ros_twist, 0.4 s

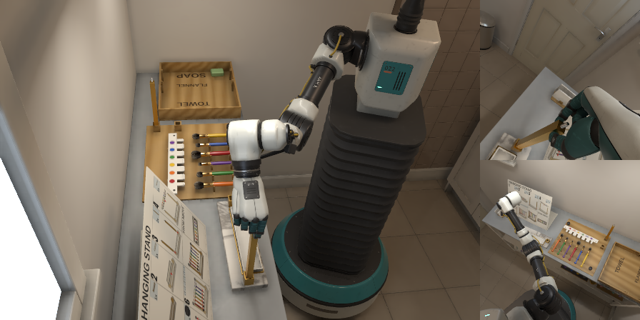R 662 -305 244, 1 1 -100, 92 39 2, 3, tips 16 35 124, 16 61 125, 7 45 63, -10 42 56, -22 42 51. Base. Camera 1264 -243 1016, -72 -13 -68, -23 97 6

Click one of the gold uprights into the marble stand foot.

twist: {linear: {x: 0.001, y: 0.000, z: -0.022}, angular: {x: -0.01, y: -0.02, z: -0.02}}
gripper: {position: 0.000}
thumb: {thumb_x: 0.000, thumb_y: 0.000, thumb_z: 0.000}
index: {index_x: 0.000, index_y: 0.000, index_z: 0.000}
middle: {middle_x: 0.000, middle_y: 0.000, middle_z: 0.000}
ring: {ring_x: 0.000, ring_y: 0.000, ring_z: 0.000}
little: {little_x: 0.000, little_y: 0.000, little_z: 0.000}
cmd_vel: {linear: {x: 0.000, y: 0.000}, angular: {z: 0.000}}
